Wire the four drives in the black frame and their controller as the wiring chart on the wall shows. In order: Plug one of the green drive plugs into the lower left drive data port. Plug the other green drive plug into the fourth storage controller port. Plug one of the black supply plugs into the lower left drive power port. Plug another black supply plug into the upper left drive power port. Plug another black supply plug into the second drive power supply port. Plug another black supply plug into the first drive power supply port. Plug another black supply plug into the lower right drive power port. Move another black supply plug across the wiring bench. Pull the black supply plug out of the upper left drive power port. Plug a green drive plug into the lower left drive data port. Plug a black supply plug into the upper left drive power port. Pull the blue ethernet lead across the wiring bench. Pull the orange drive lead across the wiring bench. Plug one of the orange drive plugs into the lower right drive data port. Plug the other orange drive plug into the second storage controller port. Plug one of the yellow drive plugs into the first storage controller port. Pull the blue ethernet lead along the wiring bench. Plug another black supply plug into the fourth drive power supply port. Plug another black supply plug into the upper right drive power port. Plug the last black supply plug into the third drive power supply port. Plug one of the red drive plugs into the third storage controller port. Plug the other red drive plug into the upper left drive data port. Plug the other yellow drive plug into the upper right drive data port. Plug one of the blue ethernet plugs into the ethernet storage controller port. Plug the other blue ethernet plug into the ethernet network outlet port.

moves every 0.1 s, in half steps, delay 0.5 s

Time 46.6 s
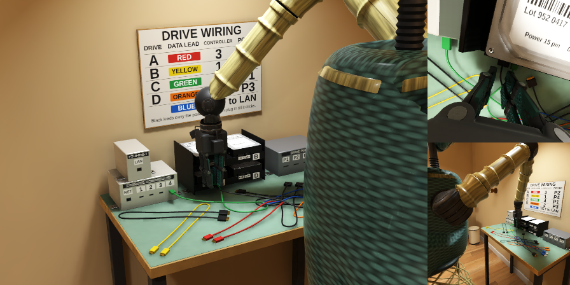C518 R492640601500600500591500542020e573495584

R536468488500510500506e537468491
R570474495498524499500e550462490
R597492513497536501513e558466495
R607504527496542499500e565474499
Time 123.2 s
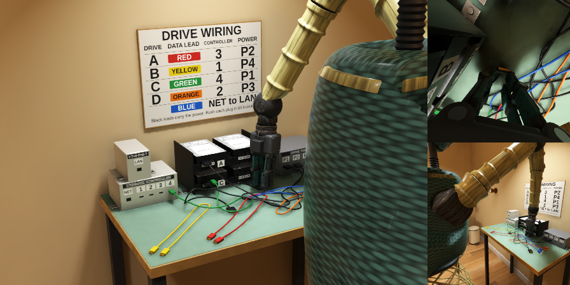C518 R531648615493599492573500432023e590490586

R500506500
R500512500
R500514500
R500500500
hold
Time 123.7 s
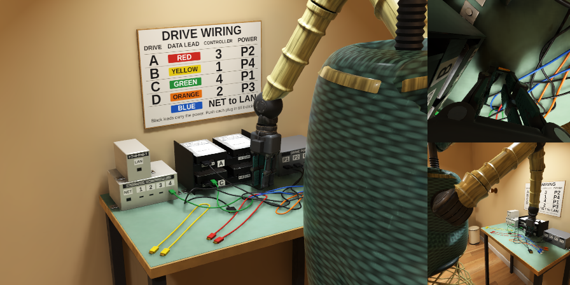C518 R531648615492599492573500432023e590490586

hold
hold
hold
hold
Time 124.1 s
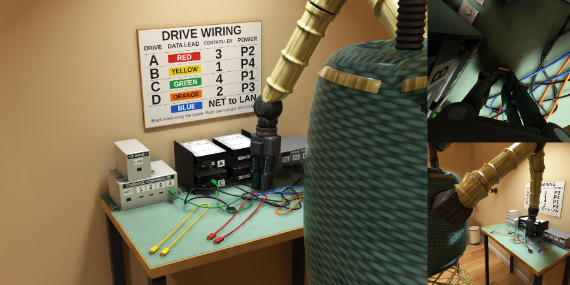C518 R531650616493599492573500432023e589490587

R498500499500500500510
R498500499500500500507
hold
hold
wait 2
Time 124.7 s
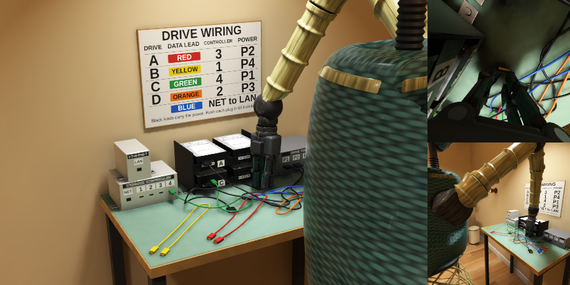C518 R531649616493599492573500432023e590490586

R499492494505498496524
R498486492510498492500
R498488492
hold
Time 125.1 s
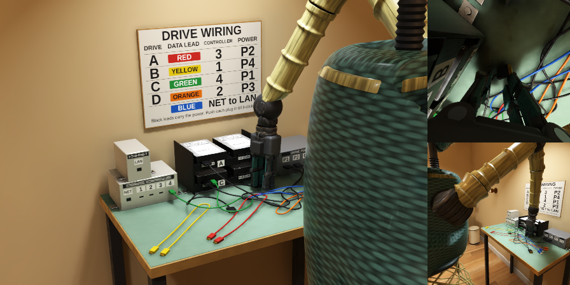C518 R531649615493599492573500432030e589490586

hold
hold
R498498499501500498500
R497498498
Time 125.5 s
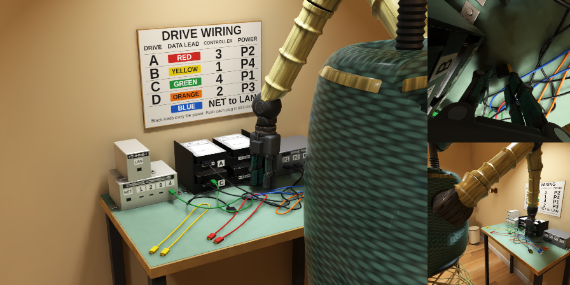C518 R531648615495600495574500432046e585487583

hold
hold
hold
hold
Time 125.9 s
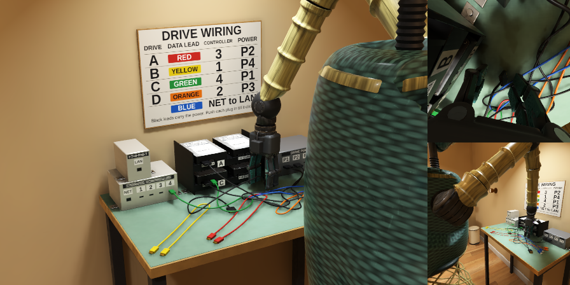C518 R531648614496600496573500432054e584487582

hold
hold
R502498482
R505494467
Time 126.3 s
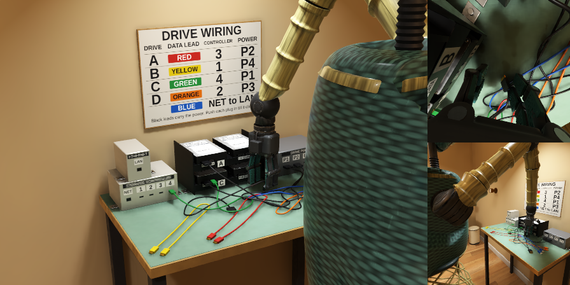C518 R530647614497600497573500432054e583486581

R503494473
hold
hold
hold
